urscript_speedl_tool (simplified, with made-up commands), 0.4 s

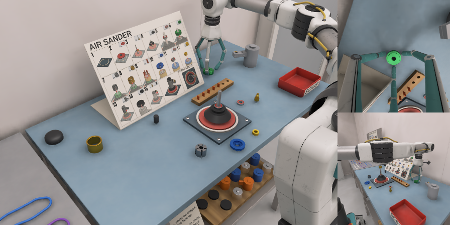R 164 685 1170, 0 100 0, 72 0 -70, 54, tips 0 -33 200, 29 17 200, -29 17 200. Base. Camera 705, -1 62 79, 100 1 0

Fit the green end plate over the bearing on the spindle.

speedl(in_tool([0.000, 0.000, 0.006, 0.00, 0.00, 0.00]), a=5)
rq_move(213)
set_thumb([0.000, 0.017, -0.003])
set_index([-0.015, -0.009, -0.003])
set_middle([0.014, -0.008, -0.003])
set_base([0.000, 0.000, 0.000])
